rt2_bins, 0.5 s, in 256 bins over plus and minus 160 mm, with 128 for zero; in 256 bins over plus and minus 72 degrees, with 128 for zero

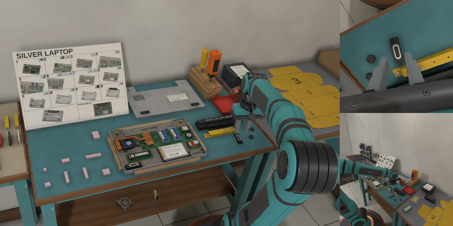R 351 -173 54, 0 0 -100, 33 95 0, 30. Camera -431 733 994, 65 -45 -62, -50 -86 11

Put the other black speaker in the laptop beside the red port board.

0 128 129 105 128 128 128 186
